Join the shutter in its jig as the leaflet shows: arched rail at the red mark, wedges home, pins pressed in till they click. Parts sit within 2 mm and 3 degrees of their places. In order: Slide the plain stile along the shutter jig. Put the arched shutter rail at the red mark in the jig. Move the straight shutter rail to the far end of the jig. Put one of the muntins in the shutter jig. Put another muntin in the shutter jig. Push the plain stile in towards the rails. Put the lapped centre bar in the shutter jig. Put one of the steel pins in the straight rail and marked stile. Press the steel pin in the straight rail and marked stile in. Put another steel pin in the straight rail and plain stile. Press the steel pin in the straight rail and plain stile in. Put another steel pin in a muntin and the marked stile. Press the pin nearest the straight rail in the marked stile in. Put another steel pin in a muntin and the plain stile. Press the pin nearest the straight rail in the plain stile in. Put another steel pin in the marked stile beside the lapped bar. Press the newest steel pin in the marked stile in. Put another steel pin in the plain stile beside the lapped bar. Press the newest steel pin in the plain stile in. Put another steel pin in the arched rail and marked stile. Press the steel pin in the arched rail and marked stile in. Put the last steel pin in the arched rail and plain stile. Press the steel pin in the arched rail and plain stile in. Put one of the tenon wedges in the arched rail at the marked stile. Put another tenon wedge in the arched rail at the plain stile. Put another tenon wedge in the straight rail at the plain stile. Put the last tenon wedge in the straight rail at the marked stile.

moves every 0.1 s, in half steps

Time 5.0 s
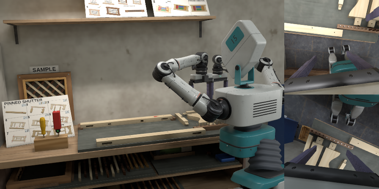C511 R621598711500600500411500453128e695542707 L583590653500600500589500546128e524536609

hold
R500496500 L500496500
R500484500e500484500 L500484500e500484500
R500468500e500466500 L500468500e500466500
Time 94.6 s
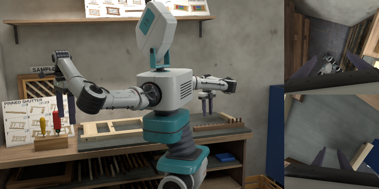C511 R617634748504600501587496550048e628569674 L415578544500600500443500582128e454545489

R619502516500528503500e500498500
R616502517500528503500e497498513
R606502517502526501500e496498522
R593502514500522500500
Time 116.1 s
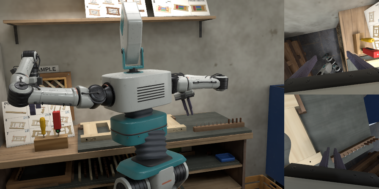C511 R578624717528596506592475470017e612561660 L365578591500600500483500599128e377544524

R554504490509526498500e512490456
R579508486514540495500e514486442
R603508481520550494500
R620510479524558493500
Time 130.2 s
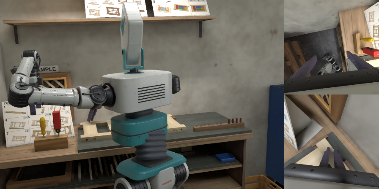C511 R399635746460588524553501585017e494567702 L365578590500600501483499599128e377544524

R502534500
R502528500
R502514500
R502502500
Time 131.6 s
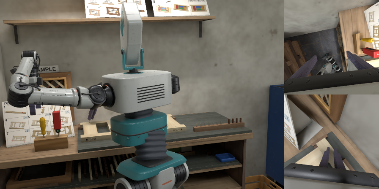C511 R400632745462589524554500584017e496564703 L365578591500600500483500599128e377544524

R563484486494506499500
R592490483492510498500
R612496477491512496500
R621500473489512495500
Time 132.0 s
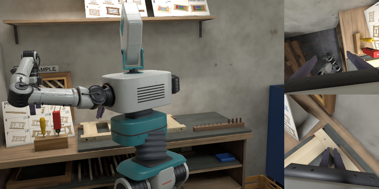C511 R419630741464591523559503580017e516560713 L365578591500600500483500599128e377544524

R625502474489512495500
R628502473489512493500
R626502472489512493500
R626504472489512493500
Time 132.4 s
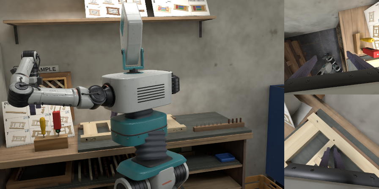C511 R446630736469593520567506574017e542559715 L365578591500600500483500599128e377544524

R626504472489512493500e608490486
R626502472489512493500e606490478
R626502472491514494500e604496469
R627502474491514494500e604500459
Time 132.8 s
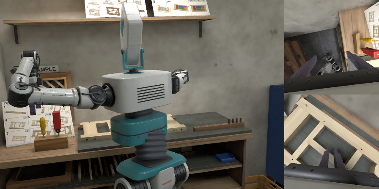C511 R474630730474595517574508567017e565557710 L365578591500600500483500599128e377544524

R627502474491512494500e604500451
R626502472491512494500e598500441
R626502472490514491500
R627502474490514491500
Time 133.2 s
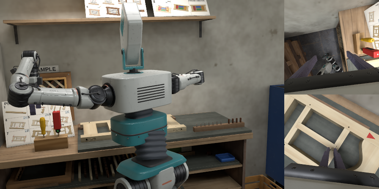C511 R501630724479597513580509559017e588558697 L365578591500600500483500599128e377544524

R628502473491514494500
R626502472493512494500
R626502472492512492500
R625502474492514492500e555506396
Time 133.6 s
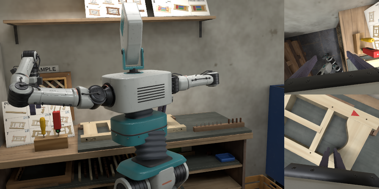C511 R529630718485598510586509550017e605558676 L365578591500600500483500598128e377544524

R625502474494514492500e548508394
R625502474494514492500e536502398
R625500474494514492500e525498403
R625500474494514492500e518496408
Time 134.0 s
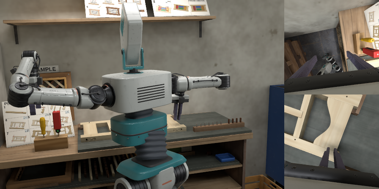C511 R556631712490599507591507540017e614559652 L365578591500600500483500598128e377544524

R625500474494512492500e509496418
R623500474494512492500e505494425
R621500475494514492500e503492435
R613502475496514493500e498492448
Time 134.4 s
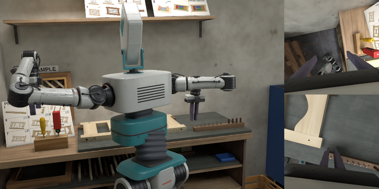C511 R584631706495600503595504530017e615558635 L365578591500600500483500599128e377544524

R600502478496512493500e497492460
R580502482497508493500
R562502488497506495500
R543502492
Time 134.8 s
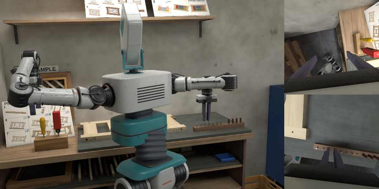C511 R602631702499600501597501524017e615556628 L365578591500600500483500599128e377544524

R526504494499504498500
R513504497
hold
hold
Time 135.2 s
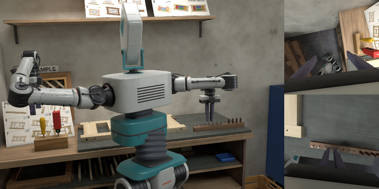C511 R606632702499600500598500522017e614556627 L365578591500600500483500599128e377544524

hold
hold
R497508503
R497514503
R497516503500500498500
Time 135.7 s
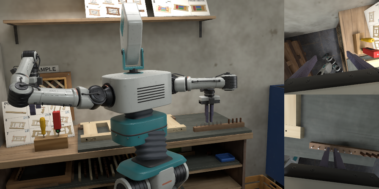C511 R605634702500600500598500522017e615556628 L365578591500600500483500599128e377544524

R500514500
R500508500
hold
hold
R500500500500500500483
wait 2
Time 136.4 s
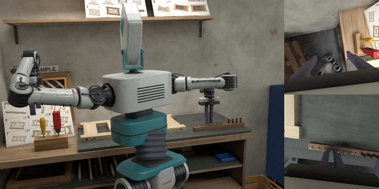C511 R605635702500600500598499522017e615556628 L365578591500600500483500599128e377544524

hold
hold
hold
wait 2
R500490500e500506500
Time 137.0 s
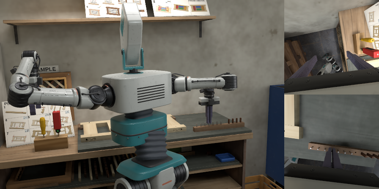C511 R605635702500600500598499522004e615556628 L365578591500600500483500599128e377544524

R500476500
R498458500
R492446500
R466452506500498500500
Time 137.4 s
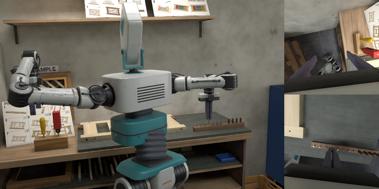C511 R604627702501600501598499522004e614554628 L365578591500600500483500599128e377544524

R435466515e503498531
R408478524498496501500e505504550
R389488527500496502500
R379496525500496500500
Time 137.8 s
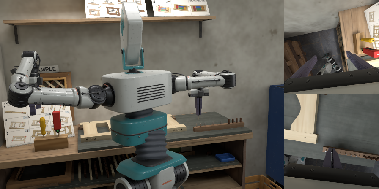C511 R586621707500600500597500524004e615554638 L365578591500600500483500598128e377544524

R376500522500494500500
R376502520500494502500e488506596
R377500516500496502500e478514604
R376498512500496502500
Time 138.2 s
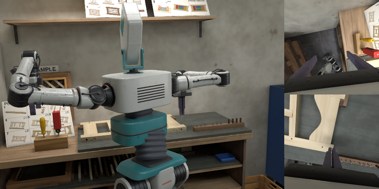C511 R558621711501600500596499528004e612554659 L365578591500600500483500599128e377544524

R373500507501496502500
R374500501501494502500
R375500497500494502500
R375500491500496502500
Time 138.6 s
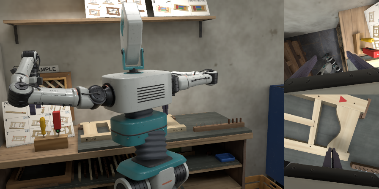C511 R530621712501600500595499532004e600556684 L365578591500600500483500599128e377544524

R376500487500496502500
R377500483500496502500
R376500477500496502500e389506581
R377500471501494502500
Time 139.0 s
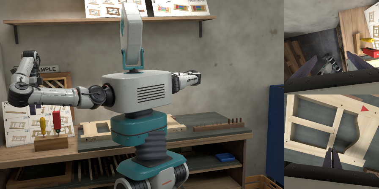C511 R503621708501600500594500535004e577559704 L365578591500600500483500599128e377544524

R378498467501494502500
R380500461500494502500
R383500458
R383500454500496502500
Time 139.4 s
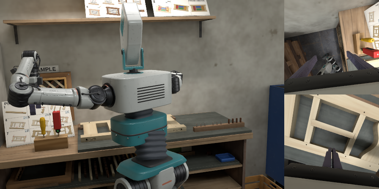C511 R476621699501600500592499538004e549560715 L365578591500600500483500599128e377544524

R384500452500494502500e375494508
R384500450501494502500e376494493
R387498449501494502500e380500484
R385500448e379500472
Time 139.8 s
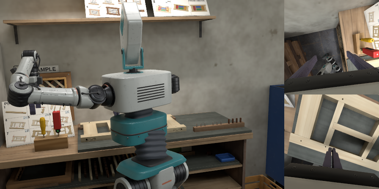C511 R451621688501600500591499542004e521560714 L365577591500600500483500599128e377544524

R386502451500496502500e384502462
R390502452500494502500e397494457
R399506456e407500451
R416508466501496502500
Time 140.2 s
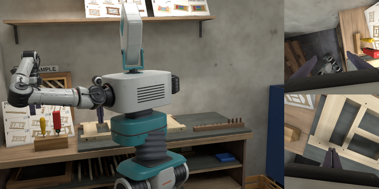C511 R427621677501600500589499545004e497559704 L364578591500600500483500598128e377544524

R433516472
R447526479499498504500
R460530485499498504500
R479528493
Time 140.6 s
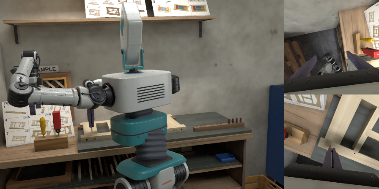C511 R415626672500600500589500547004e486562696 L365578591500600500483500599128e377544524

R492522498
hold
R500502500
hold
hold
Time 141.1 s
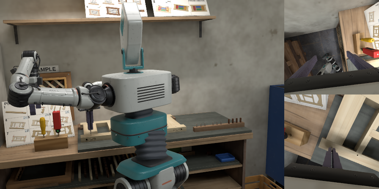C511 R414629672499600500588501547004e486563695 L365578591500600500483500599128e377544524

hold
R500502502
R500504502500500498500
R500508502
R500510502
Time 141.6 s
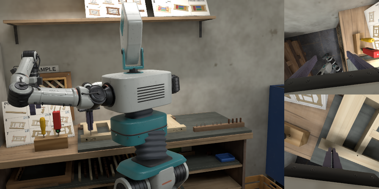C511 R414630672500600500588500547004e485563695 L365578591500600500483500598128e377544524

R500510502
R500510502
R500510500
R500510500
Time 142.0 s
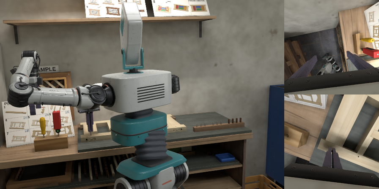C511 R414633672500600500588500547004e485564695 L365578591500600500483500599128e377544524

R502510500
R502510500
R500510500
R500510500
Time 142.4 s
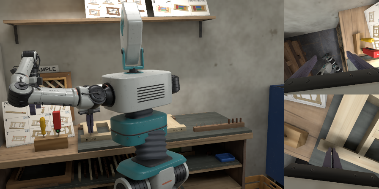C511 R414635672500600500588500547004e485566695 L365578591500600500483500599128e377544524

R500510500
R500508500
R500506500
hold
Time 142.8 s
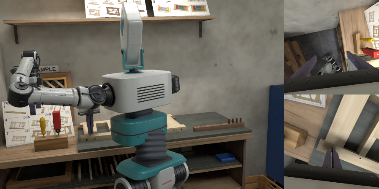C511 R414636672500600500588500547004e485566695 L365578591500600500483500599128e377544524

hold
R500502500500500500513
hold
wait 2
R500498500
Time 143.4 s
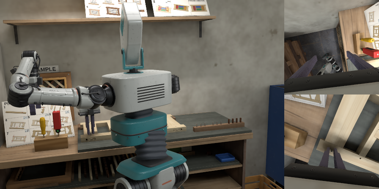C511 R414637672500600500588500547017e485567695 L365578591500600500483500599128e377544524

R500490500
R502482500
R507480504
R513486507
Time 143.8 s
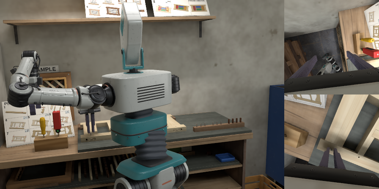C511 R414634673500600500588500547017e486565695 L365578591500600500483500599128e377544524

R515500508
R513514505
R508522502
R502526500
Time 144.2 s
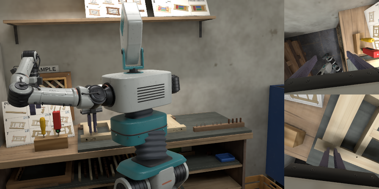C511 R417635674500600500588500547017e488566697 L365578591500600500483500599128e377544524

R500528500
R502530500
R502526500
hold
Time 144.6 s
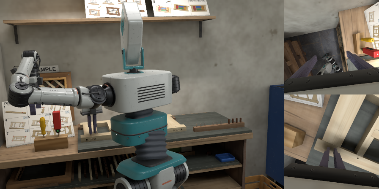C511 R417636674499600500588501547017e489567697 L365578590500600500483500599128e377544524

R504512501
R504502501
R502492500
R500484500
